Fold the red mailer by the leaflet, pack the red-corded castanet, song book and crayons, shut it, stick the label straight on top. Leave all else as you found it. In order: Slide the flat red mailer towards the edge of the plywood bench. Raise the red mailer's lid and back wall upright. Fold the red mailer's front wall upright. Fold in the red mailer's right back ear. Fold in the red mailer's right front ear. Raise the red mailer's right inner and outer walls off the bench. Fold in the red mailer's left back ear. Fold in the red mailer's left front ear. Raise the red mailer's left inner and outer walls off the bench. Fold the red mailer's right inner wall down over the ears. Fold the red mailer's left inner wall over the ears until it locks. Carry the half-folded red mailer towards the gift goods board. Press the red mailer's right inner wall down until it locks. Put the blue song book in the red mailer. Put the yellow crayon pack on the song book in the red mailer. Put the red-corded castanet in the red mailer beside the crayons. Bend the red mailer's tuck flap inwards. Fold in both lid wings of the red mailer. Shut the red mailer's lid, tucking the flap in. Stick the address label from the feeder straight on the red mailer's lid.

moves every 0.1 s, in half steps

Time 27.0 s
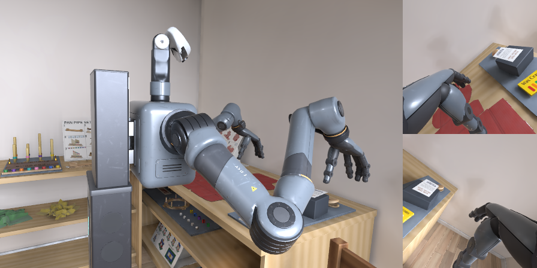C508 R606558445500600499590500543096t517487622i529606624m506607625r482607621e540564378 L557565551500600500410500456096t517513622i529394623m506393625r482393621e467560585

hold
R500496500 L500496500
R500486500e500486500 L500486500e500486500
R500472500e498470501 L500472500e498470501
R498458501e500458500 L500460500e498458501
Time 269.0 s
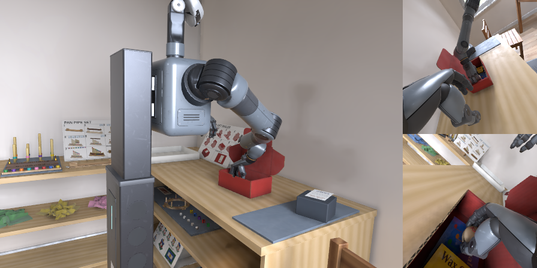C508 R549608592499600500439499579039t517520623i526571624m506580625r485576621e559525493 L508553633500600500423499564050t517486623i527420624m506420625r487460567e421475608

R500504500t500510498i501498500m500491498
Rt500507499i501499500m500493499
Rt500503500m500498500r500499500
Rt500500501i500501500m500501500r500501500
Rt500499500i500502500m500501500r500502500
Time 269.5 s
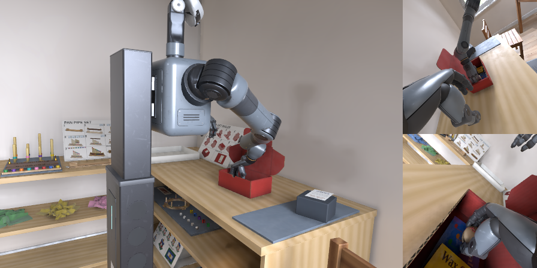C508 R549609592500600500439499579042t517518624i526572625m506581625r485576621e559526493 L508553633500600500423500564050t517486623i527420624m506420625r487460567e421475608

Rt500499500i500502500m500502500r500503500
hold
Rt500498500i500502500m500502500r500502500
Rt500494500i501507500m500504500r500504500
Ri501507500
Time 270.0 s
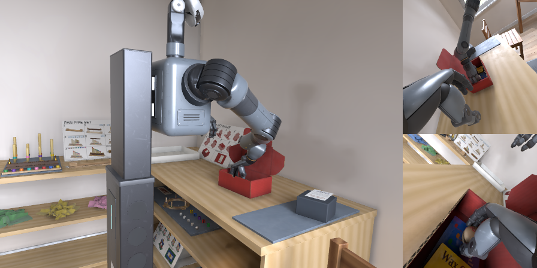C508 R549609592500600500439499579048t517516624i526576625m506584625r485579621e559526493 L508553633500600500423500564050t517486623i527420624m506420625r487460567e421475608

Rm500501500
Rt500498500i500504500m500500499r500502500
Rt500496500i500505500m500502499r500504500
Rm500501500
Rm500500501
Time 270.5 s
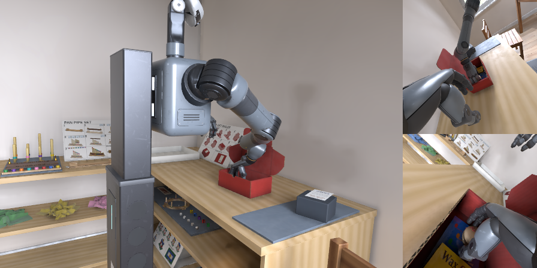C508 R549609592500600500439499579058t517510624i527584625m506586624r484584621e559526493 L508553633500600500423499564050t517486623i527420624m506420625r487460567e421475608

Rm500499500
hold
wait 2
R500494500 L511496497500492500500
R500486500 L523494493500482500500t500501500i500499500
R500468500e519480494 L540490488500468500500
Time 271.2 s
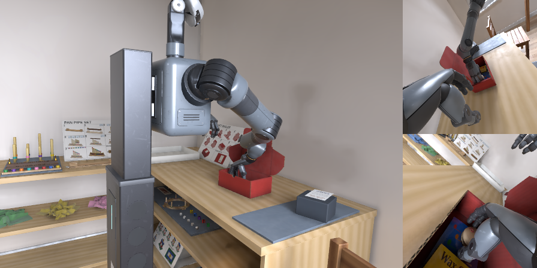C508 R549607592500600500439499579060t517508624i527585625m506585625r484585621e559525492 L511553632499600500417499557051t517487623i527420624m506420625r487460567e421475608

R500450500e529470491 L556486485502456499500m500499500
R499430498 L568484484502448499500
R502418493 L576482483500446500500
R513416481498502501500 L584474481500448500500
R526426463498508501500 L592468481500452500500
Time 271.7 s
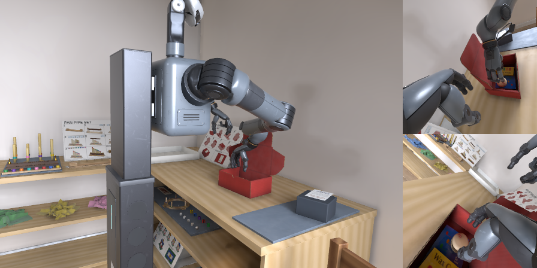C508 R550588589500600500440500580060t517508624i527585625m506585625r484585621e569516487 L530547628498600500401498514052t517487623i527419624m506419625r487460567e423479609

R544444439500514500500 L601460480501458502500
R559460418501518502500e551470405 L607454480501462504500
R566470407499520502500e542470397 L607452480502464506500
R569474402499520502500e533472394 L604454477502464506500
R569476402498520501500 L590460465502464506500
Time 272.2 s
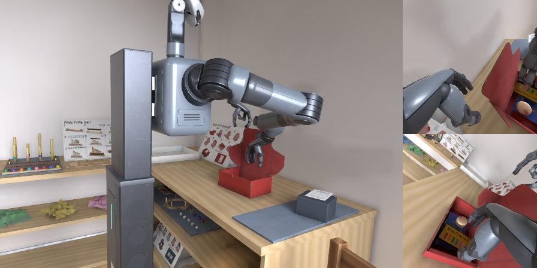C508 R565578569500600501453499588060t517508624i527585625m506585625r484585621e581508462 L555537623494600498402493482052t517487623i527419624m506419625r487460567e444498617

R569474402498522501500 L571468451502464506500
R567474403498522501500 L544482430500466506500
R569474402500520500500 L521498416500468506500t500499500
R567474405501520502500e491462407 L505514425500476506500i500501500m500501500
R567474405499522502500 L495528443499484504500t500498500i500503500m500503500
